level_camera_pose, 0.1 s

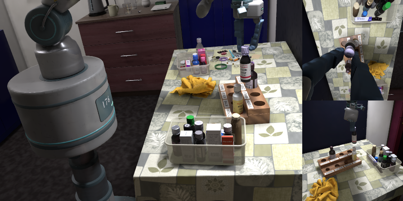R 256 342 979, -1 100 0, -84 -1 54, 23. Base. Camera 625, -7 45 89, 99 15 0
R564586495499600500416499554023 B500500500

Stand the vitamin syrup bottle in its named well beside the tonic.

R570591505499600501411499546020
